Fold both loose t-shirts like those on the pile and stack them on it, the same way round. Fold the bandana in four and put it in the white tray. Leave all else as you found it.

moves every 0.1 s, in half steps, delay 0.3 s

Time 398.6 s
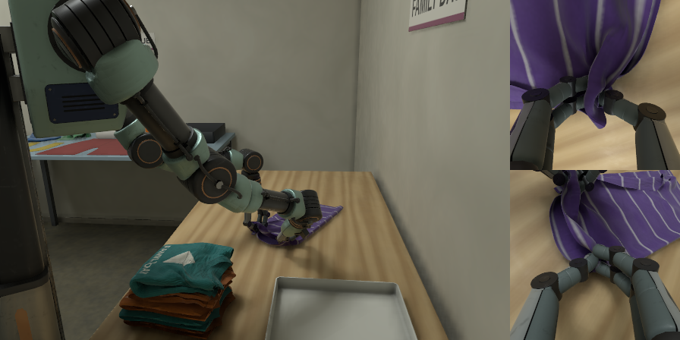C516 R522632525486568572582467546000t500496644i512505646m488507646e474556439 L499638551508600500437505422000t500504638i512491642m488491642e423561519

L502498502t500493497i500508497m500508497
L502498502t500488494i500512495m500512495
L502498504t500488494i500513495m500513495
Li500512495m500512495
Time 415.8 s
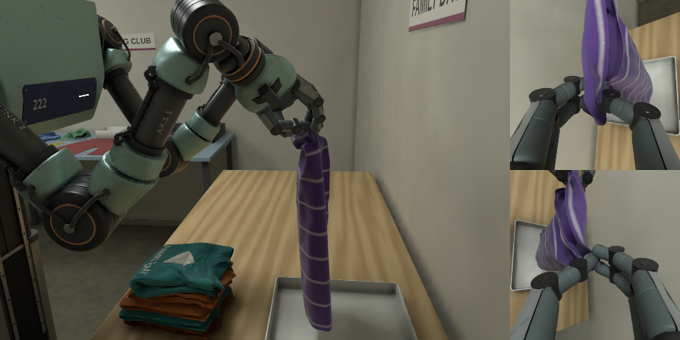C516 R521528409560561552576437486000t500495644i512505646m488506646e436553389 L526538443543561433423563508000t500503642i512494645m488493645e444558487

R469508507500498500500 L469508507500502500500
R463510508 L463512508500502502500
R467512509502498502500 L467512509500502502500
R475514507 L475514507
R481518506500498502500 L481518504500502502500
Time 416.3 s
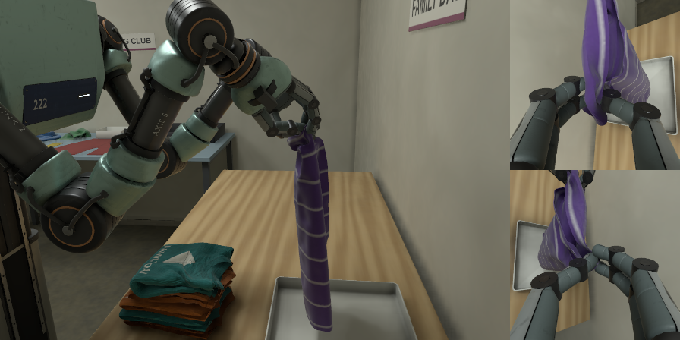C516 R518529409560561552576437486000t500495644i512505646m488506646e435555390 L523539444543561433423563508000t500503642i512494645m488493645e442559487

R485520504500498502500 L484520502
R487520505 L486520502498502502500
R490518503502498500500 L490520503
R492520501 L494520503500502500500
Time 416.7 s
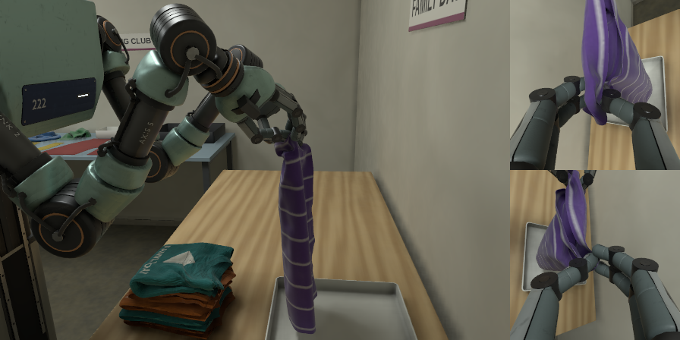C516 R513532411559561553577438487000t500495644i512505646m488506646e430558392 L518542445541562433422562509000t500503642i512494645m488493645e437562489

R498522500500500502500 L498522500502500500500
R506526499 L504526498502498500500
R512526499498502502500 L512528497502498502500
R516530498498504502500 L516530498502496502500
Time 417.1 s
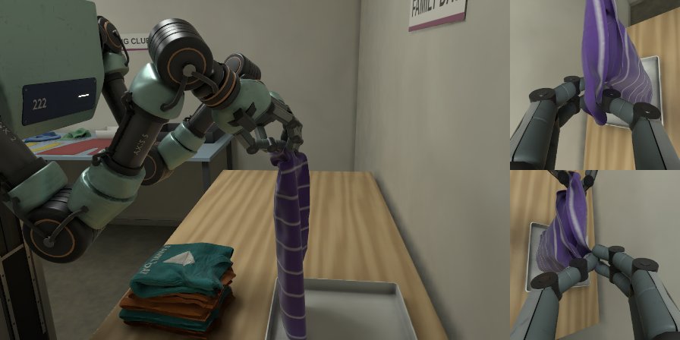C516 R511536411557561554578438487000t500495644i512505646m488506646e426560392 L516547446540561432422561510000t500503642i512494645m488493645e434564491

R520532498500504502500 L520530498502496500500
R523534496500502502500 L521532496502496500500
R527536495500504500500 L527536495502496500500
R531536495500506498500 L533536493500494498500
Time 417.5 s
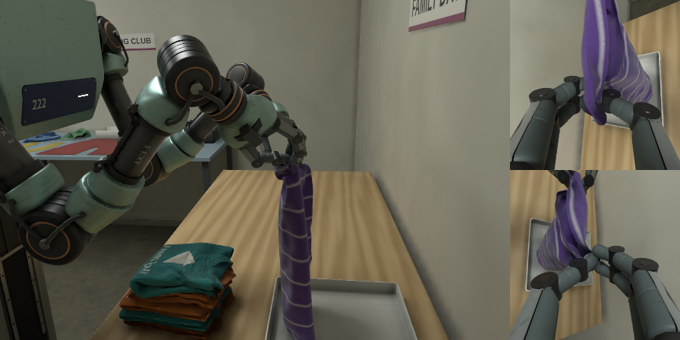C516 R514542411557563553579440487000t500495644i512505646m488506646e424561393 L519553445540563433421560509000t500503642i512494645m488493645e432564490

R537538494498506498500 L539538494500494498500
R545540495498508498500 L543540495500492498500
R551540493496510498500 L549540493502490496500
R551542493496510498500 L551542491502490496500
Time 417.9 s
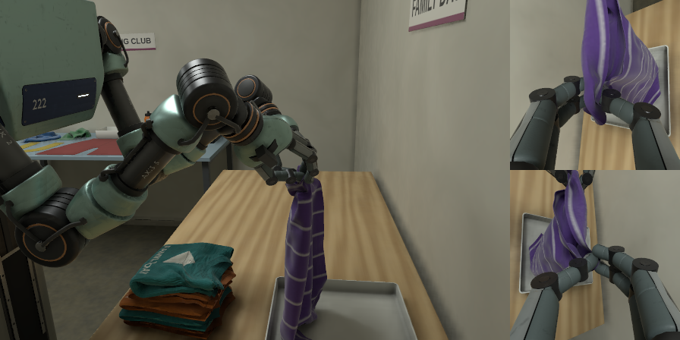C516 R519549410558563552579440485000t500495644i512505646m488506646e423562393 L524560445542564435420560508000t500503642i512494645m488493645e432564490

R549540493496508498500t500511494i500490496m500490495 L549540491502490496500
R547542493498508498500t500509496i500492497m500491497 L547542493502490496500
R545540493496508496500t500511494i500490496m500490496 L545538493503492494500
R541540494497508494500t500510495i500491496 L543540495503492492500
